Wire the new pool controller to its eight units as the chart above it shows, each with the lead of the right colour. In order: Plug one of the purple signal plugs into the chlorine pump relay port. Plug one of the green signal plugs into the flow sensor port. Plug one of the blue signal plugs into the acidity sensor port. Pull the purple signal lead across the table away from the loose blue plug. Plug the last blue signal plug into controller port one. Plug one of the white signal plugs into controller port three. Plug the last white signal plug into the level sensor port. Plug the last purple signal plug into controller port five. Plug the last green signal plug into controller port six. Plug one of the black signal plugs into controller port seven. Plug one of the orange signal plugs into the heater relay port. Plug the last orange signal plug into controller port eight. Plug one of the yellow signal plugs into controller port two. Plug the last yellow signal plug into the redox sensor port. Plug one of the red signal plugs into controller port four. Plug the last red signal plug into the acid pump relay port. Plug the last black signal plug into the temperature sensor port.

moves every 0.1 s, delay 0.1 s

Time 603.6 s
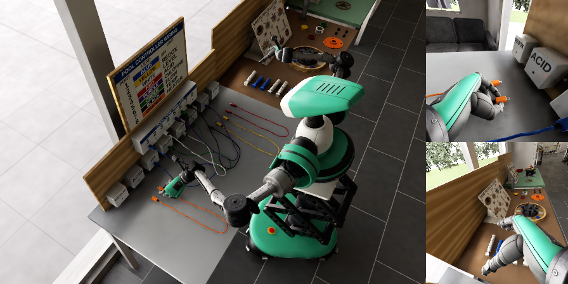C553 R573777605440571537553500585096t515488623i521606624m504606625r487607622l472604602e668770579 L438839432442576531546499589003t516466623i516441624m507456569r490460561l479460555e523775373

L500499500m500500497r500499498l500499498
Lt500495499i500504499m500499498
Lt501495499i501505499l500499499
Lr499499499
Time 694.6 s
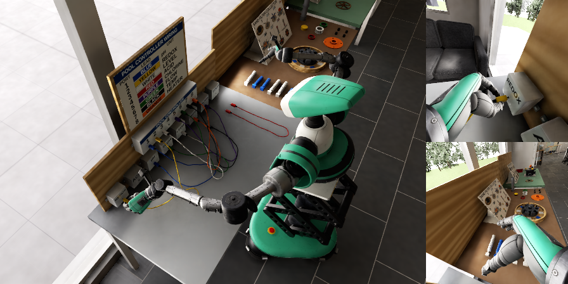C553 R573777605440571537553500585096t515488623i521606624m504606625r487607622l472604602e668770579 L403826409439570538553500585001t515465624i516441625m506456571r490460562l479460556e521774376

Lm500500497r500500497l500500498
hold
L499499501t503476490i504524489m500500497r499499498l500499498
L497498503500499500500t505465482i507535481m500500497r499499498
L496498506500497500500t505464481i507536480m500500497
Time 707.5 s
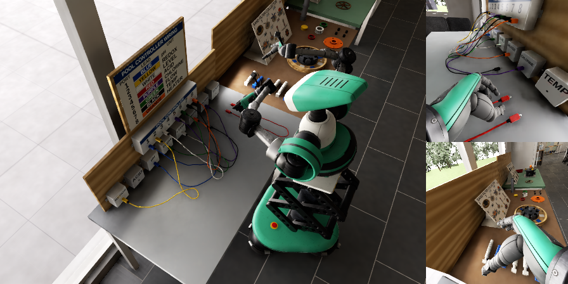C553 R578778613440571537553500585096t515488623i521606624m504606625r487607622l472604602e673770587 L533827560448576540559498581013t515473624i515433625m507456574r490460566l479461559e543779485

hold
L495505500
L488511500e496510496
L483516501e496517495
L482518501
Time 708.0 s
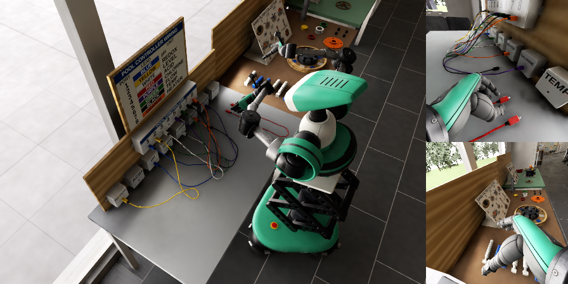C553 R579778613440571537553500585096t515488623i521606624m504606625r487607622l472604602e673770587 L530831560448576540559498581013t515473624i515433625m507456574r490460566l479461559e542781485

L486517501
L493515501
L498512500
L499509500e501510499
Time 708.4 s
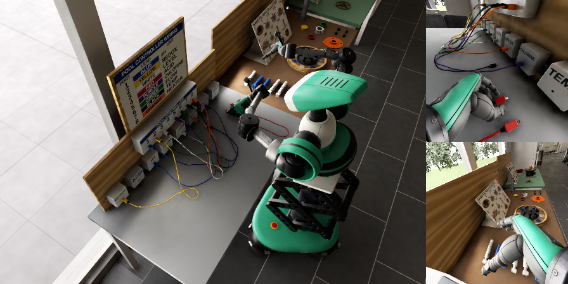C553 R578778613440571537553500585096t515488623i521606624m504606625r487607622l472604602e673770587 L525838561448576539559498581013t515473624i515433625m507456574r490460566l479461559e542786484

hold
hold
hold
hold
L499500498t500499500i500502500
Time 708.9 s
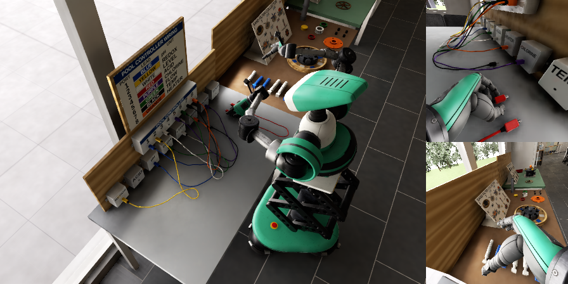C553 R578778613440571537553500585096t515488623i521606624m504606625r487607622l472604602e673770587 L524839561448576539559498581013t515473624i515433625m507456574r490460566l479461559e542788484

L498500496t500497500i500504500
Li500504500
Lt500497500i500504500
Lt500497500i500505500
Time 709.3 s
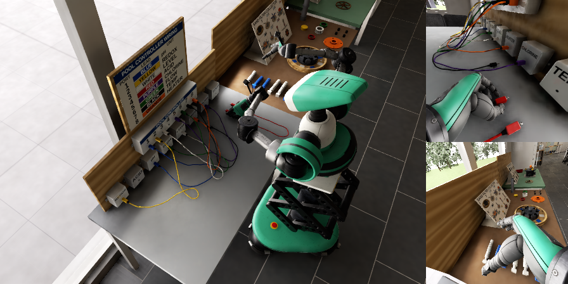C553 R578778613440571537553500585096t515488623i521606624m504606625r487607622l472604602e673770587 L524839560448576540559498581009t515470624i515437625m507456574r490460566l479461559e541788483

hold
Lt500497501i501505500
L500500499i501505500
Lt500499500i500503499
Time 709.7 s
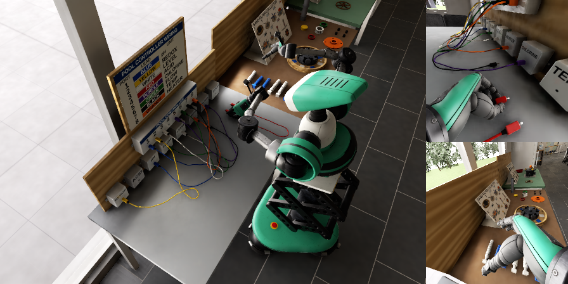C553 R578778613440571537553500585096t515488623i521606624m504606625r487607622l472604602e673770587 L524839560448576540559498581004t515468625i516441626m507456574r490460566l479461559e541788483

Lt501493497i501508497m500500498r500500498l500500499
Lt501486495i502513495m500500497r500500497l500500497
Lt501485495i502513495l501500497
Lt502484495i503514495m500500497r500500497
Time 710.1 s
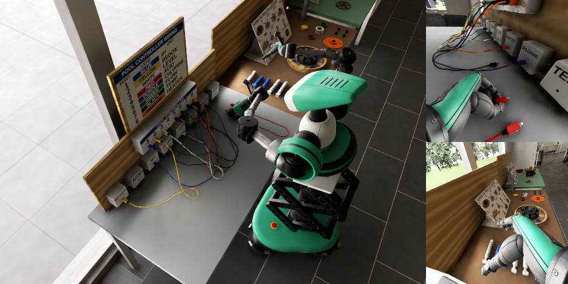C553 R578778613440571537553500585096t515488623i521606624m504606625r487607622l472604602e673770587 L524840560448576540559498581003t515467624i516443625m507456572r490460564l479461557e541788483

Lt502485495m500500497r500500497l501499498
Lm500500497l500500498
Li501515494m500500497r500500497l500500498
Lm500500497r500500497l500500498
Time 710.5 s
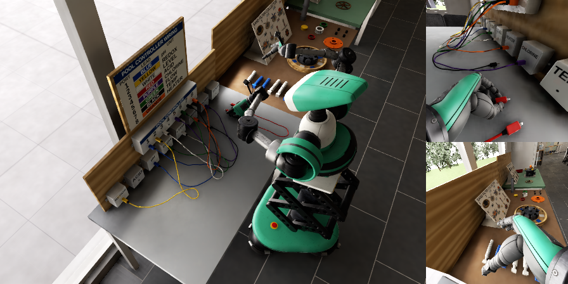C553 R578778613440571537553500585096t515488623i521606624m504606625r487607622l472604602e673770587 L524840560448576540559498581002t515466624i518443625m507456569r491460561l479461555e541788483

hold
Lm500500497r500499498l500499498
hold
L500496500
L501487499m500499498r499499499l500499499
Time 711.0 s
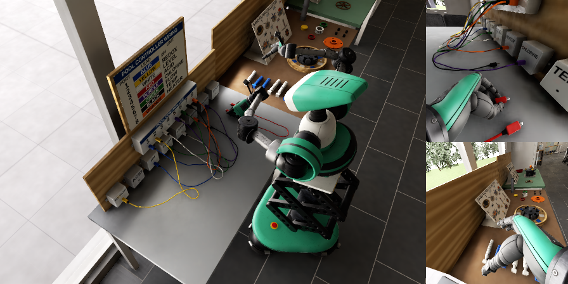C553 R578778613440571537553500585096t515488623i521606624m504606625r487607622l472604602e673770587 L524840560448576540559498581002t515466624i516443625m507456565r491460558l479460552e541788483

L501474498
L502460498
L502450497t503486496r500499499l500499499e494470498
L502446496e496458498
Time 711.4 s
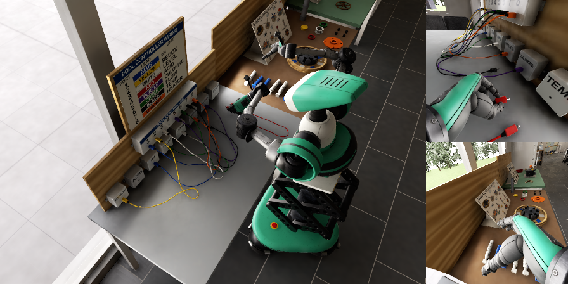C553 R578778613440571537553500585096t515488623i521606624m504606625r487607622l472604602e673770587 L524829559448576540559498581003t515466624i516443625m507455563r490459557l478459551e539783482

L502445497e501452499
L502445497e504453497
L502446497499499500500e508455496
L502446496e510457495
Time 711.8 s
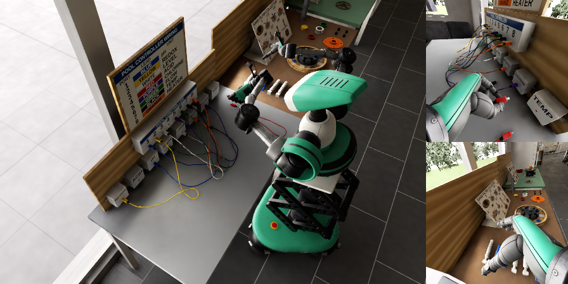C553 R578778613440571537553500585096t515488623i521606624m504606625r487607622l472604602e673770587 L526806558448576540559498581003t515466624i516443625m507455563r490458556l478458551e539765481

L503445497e512461494
L502445497e513463492
L501446495e514464490
L498447490500499500500e512466487
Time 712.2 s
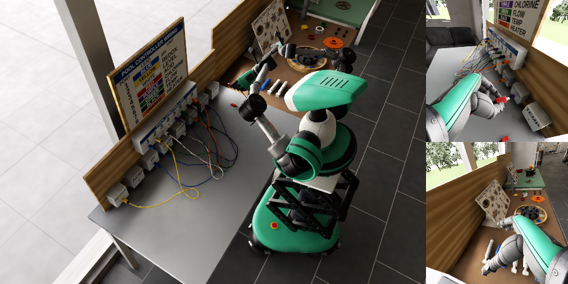C553 R578778613440571537553500585096t515488623i521606624m504606625r487607622l472604602e673770587 L527783557448576539559498581003t515466624i516443625m507455563r490458556l478458551e543747478

L493453482e505469481
L484465470500498500500e493473470
L477480460500498500500e484477461
L473494455500498500500e485477455
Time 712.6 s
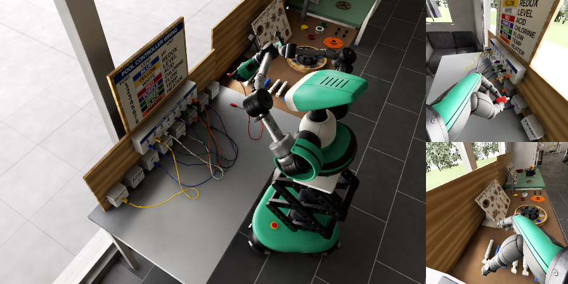C553 R579778614440571537553500585096t515488623i521606624m504606625r487607622l472604602e673770587 L524764549448576539558498582003t515466624i516443625m507455563r490458556l478458551e545734470

L472503453500497499500e488479454
L472507453500497499500e486487455
L472506453499497499500e489489456
L472507453499497499500e491492456
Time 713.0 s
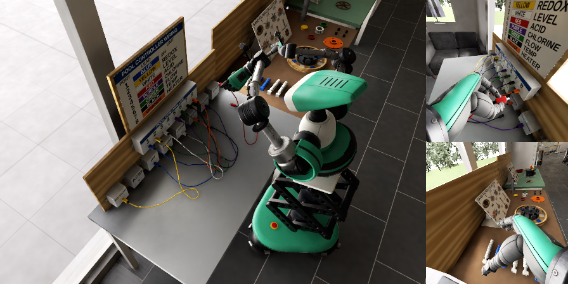C553 R578777613440571537553500585096t515488623i521606624m504606625r487607622l472604602e673770587 L512763530447575538556497583003t515466624i516443625m507455563r490458556l478458551e539726450

L472507454500497500500e490498457
L472507454500497500500
L472508455499497499500
L472511456
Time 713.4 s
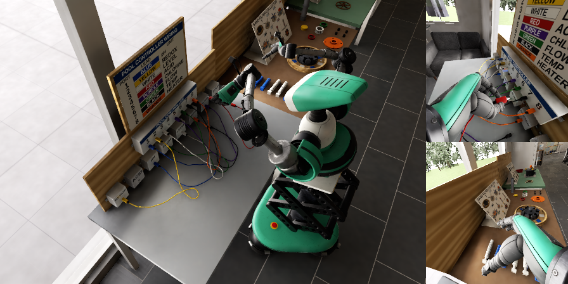C553 R578778613440571537553500585096t515488623i521606624m504606625r487607622l472604602e673771587 L500766510445575536552498585003t515466624i516443625m507455563r490458556l478458551e534725431

L471516459500498500500
L470522463500498500500
L470529467499498500500
L471534471499498500500
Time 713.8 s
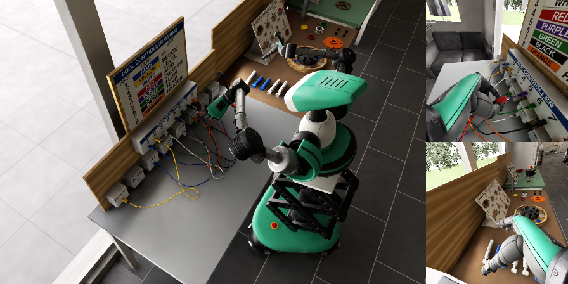C553 R578777613440571537553500585096t515488623i521606624m504606625r487607622l472604602e673770587 L487773492444576534550498586003t516466624i516443625m507455563r490458556l478458551e530731414

L470536477
L468534484500499500500e488523489
L467527492e487524496
L467517504
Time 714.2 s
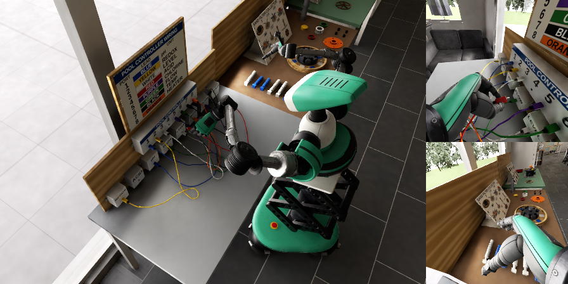C553 R578777613440571537553500585096t515488623i521606624m504606625r487607622l472604602e673770587 L473787482444576533549499587003t516466624i516443625m507455563r490458556l478458551e525740406

L470508513
L476500515
L484499511
L491499506
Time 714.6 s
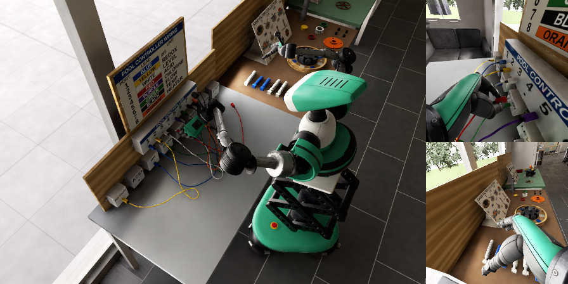C553 R578778613440571537553500585096t515488623i521606624m504606625r487607622l472604602e673770587 L460793485444576532548499588003t516466624i516443625m507455563r490458556l478458551e521745411

L496499503
L498499502
L498499502
hold
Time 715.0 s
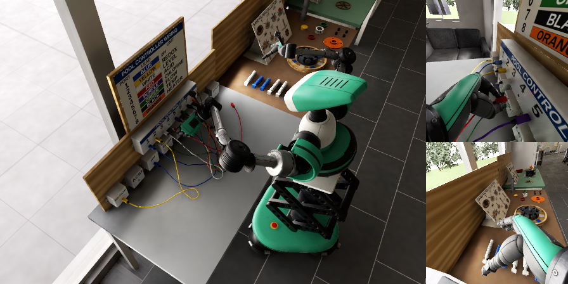C553 R578777613440571537553500585096t515488623i521606624m504606625r487607622l472604602e673770587 L458793487444576532548499588003t516466624i516443625m507455563r490458556l478458551e521745413

Lt501485495i502514495r500499500
hold
hold
hold
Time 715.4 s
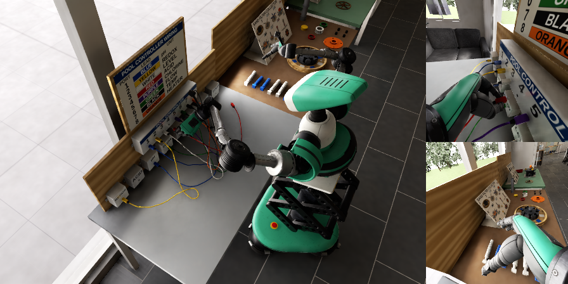C553 R578778613440571537553500585096t515488623i521606624m504606625r487607622l472604602e673770587 L457792487444576532548499588003t515466624i516443625m507455563r490457556l478458551e521745414

hold
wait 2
L498496501499502499500
L496492503499504498500
L496491503499504498500
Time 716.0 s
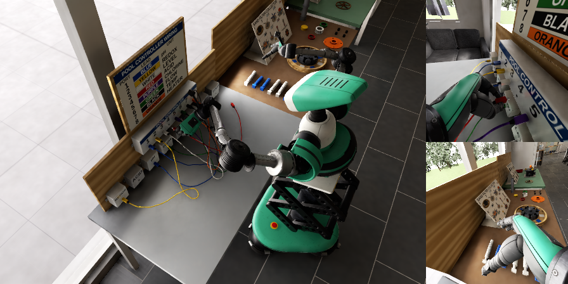C553 R578778613440571537553500585096t515488623i521606624m504606625r487607622l472604602e673770587 L457791488445577533550499587003t515466624i516443625m507455563r490457556l478458551e521745414

L496493502499504499500
L498496501499502499500
L499498501
hold
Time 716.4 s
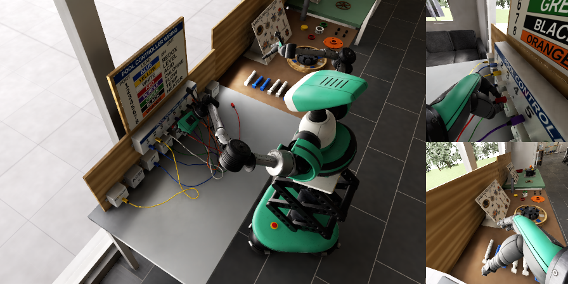C553 R578778613440571537553500585096t515488623i521606624m504606625r487607622l472604602e673770587 L456789488448578534553499585003t515466624i516443625m507455563r490457556l478458551e521744413

hold
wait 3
L498500501
L496500502500499501500
L496499503
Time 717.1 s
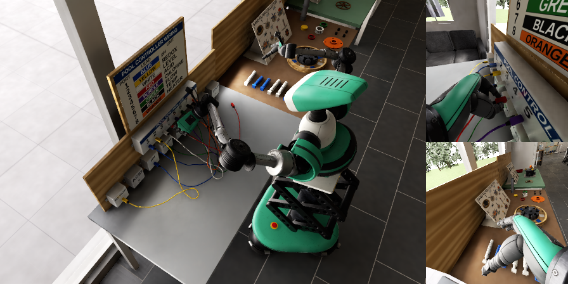C553 R578778613440571537553500585096t515488623i521606624m504606625r487607622l472604602e673770587 L455789489448578534553499585003t515466624i516443625m507455563r490457556l478458551e521744414

L496499503
L496499502500499500500
L496500502
L497500503
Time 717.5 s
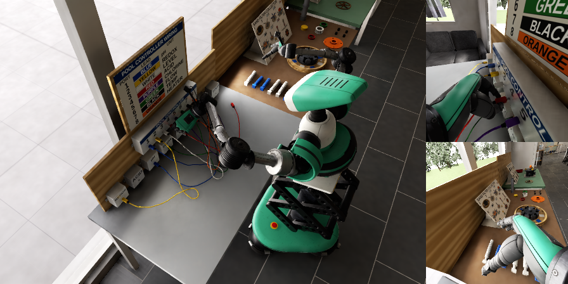C553 R578778613440571537553500585096t515488623i521606624m504606625r487607622l472604602e673770587 L453789490447578533552500586003t514466624i516443625m507455563r490457556l478458551e521744416

L496500503500499500500t504485495
L497500503
hold
hold
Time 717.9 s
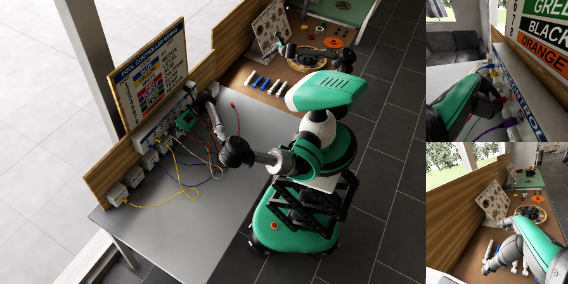C553 R579777613440571537553500585096t515488623i521606624m504606625r487607622l472604602e673770587 L453789491446578532551500586002t514466624i516442625m507455563r490457556l478458551e520745418

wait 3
L497501502
L497502503
L497502504500499500500
hold
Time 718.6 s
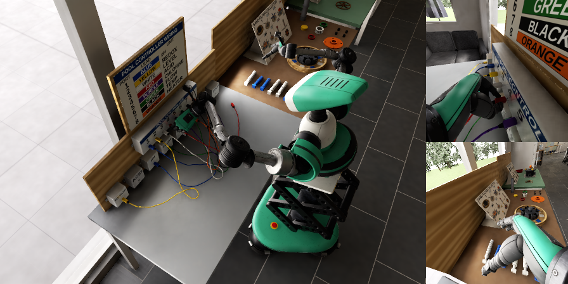C553 R579777613440571537553500585096t515488623i521606624m504606625r487607622l472604602e673770587 L453789491446578532551500586002t514466624i516442626m507455563r490457556l478458551e520745418

L497501503
hold
hold
L496502503500499500500t506477490i504524489l500500501
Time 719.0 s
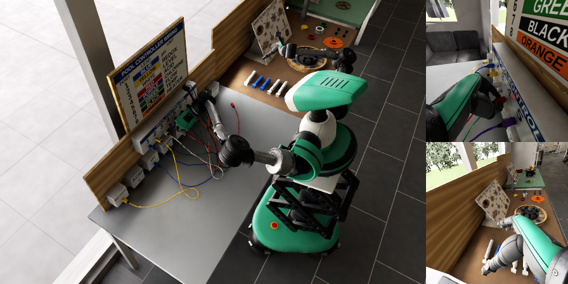C553 R579777613440571537553500585096t515488623i521606624m504606625r487607622l472604602e673770587 L452789491446578531550500587002t514466624i516442626m507455563r490457556l478458551e520745419

L496502505t508466483i508534481
L495502507500498501500t508465482i507535480
L495502508500498501500i507537479
L494502508i508536479l501500500
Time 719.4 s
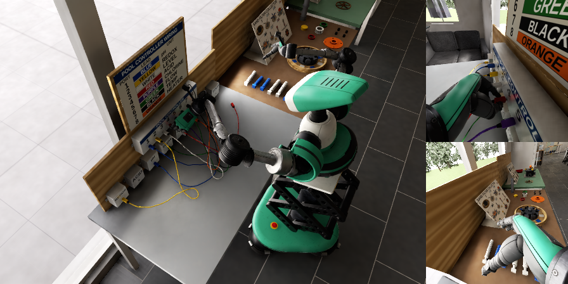C553 R579777613440570537553500585096t515488623i521606624m504606625r487607622l472604602e673770587 L452789491445578530548500588000t514464623i516442626m507455563r490457556l478458551e520745421

L494502508500499500500
hold
L496501505
hold
